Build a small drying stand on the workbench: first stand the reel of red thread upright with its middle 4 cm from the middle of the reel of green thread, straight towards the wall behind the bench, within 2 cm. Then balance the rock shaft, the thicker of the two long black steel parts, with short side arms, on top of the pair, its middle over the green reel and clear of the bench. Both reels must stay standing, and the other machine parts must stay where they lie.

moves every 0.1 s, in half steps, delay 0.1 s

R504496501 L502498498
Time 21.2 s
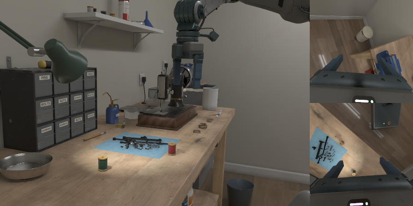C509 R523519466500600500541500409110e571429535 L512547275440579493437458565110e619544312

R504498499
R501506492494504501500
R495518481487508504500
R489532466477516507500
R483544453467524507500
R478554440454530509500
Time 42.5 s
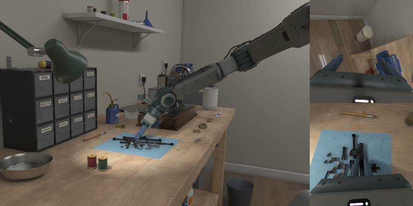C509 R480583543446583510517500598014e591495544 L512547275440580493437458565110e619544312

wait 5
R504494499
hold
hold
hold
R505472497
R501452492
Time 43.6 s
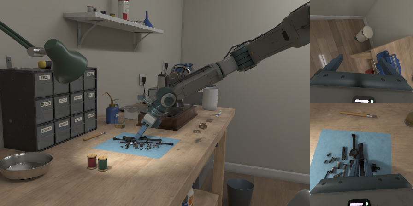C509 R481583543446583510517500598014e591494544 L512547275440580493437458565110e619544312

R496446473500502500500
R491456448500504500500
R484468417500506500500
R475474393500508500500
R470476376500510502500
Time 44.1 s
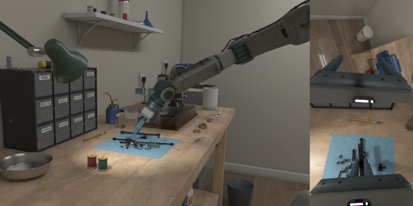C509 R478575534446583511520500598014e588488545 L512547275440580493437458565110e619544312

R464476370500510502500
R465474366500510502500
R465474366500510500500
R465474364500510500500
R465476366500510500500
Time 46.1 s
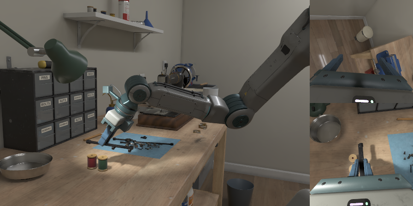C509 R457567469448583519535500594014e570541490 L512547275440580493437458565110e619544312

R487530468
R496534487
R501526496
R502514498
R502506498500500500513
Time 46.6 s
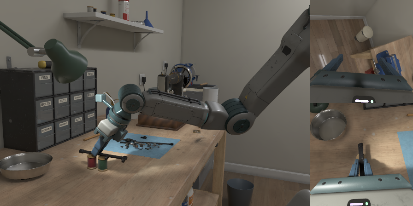C509 R454573463448583519535500594014e568543481 L512547275440579493437458565110e619544312

hold
hold
hold
hold
hold
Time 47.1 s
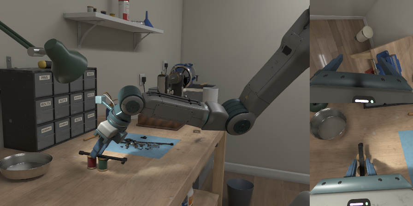C509 R454574463448583519535500594027e568544480 L512547275440580493437458565110e619544312

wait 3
R508474497
R515450496500500500540
R532430490500500500540
R549424483500500500540
R568422476500500500540
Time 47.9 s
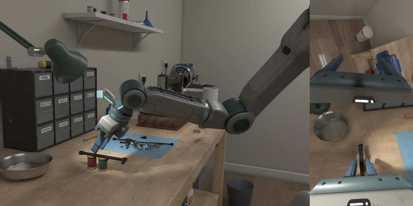C509 R456568463448583519535500594027e568543482 L512547275440580493437458565110e619544312

R577422473500500500540
R574430474500500500540
R562446479500500500540
R540466486500500500540
R519482493500500500526
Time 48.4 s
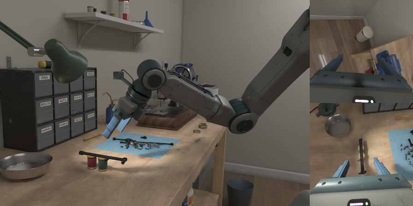C509 R470554458448583519535500594084e572544486 L513547275440579493437458565110e619544312

hold
hold
hold
hold
hold
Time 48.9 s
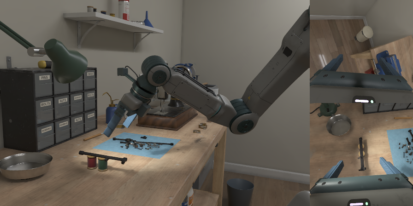C509 R472552457448583519535500594110e572544486 L512547275440580493437458565110e619544312

hold
hold
hold
hold
hold
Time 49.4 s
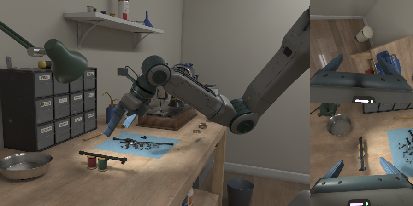C509 R472552457448583519535500594110e572544486 L512547275440580493437458565110e619544312

done
